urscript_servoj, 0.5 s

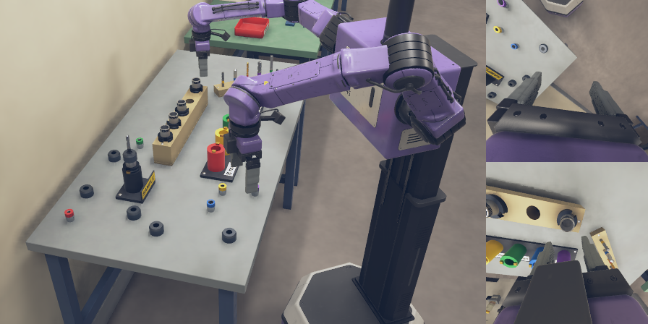R joints 123 95 50 75 -60 -99 23, 380 -672 170, -1 1 -100, -21 -98 0, 56. L joints 144 20 32 97 -16 -76 58, 513 156 321, 0 0 -100, 0 100 0, 94. Torso joints 827. Base. Camera 869 1127 1125, -27 -75 -60, -94 33 1
servoj([2.1437, 1.6585, 0.8698, 1.3078, -1.0485, -1.7341, 0.4100]) # right
rq_move(104) # right
servoj([2.5160, 0.3452, 0.5667, 1.6875, -0.2804, -1.3226, 1.0161]) # left
rq_move(0) # left
set_torso([0.827])
set_base([0.000, 0.000, 0.0000])

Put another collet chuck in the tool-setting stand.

servoj([2.0799, 1.5081, 0.7865, 1.1459, -0.9598, -1.5904, 0.5513]) # right
servoj([2.5147, 0.3447, 0.5669, 1.6858, -0.2790, -1.3242, 1.0158]) # left
set_base([0.000, 0.000, -0.0003])
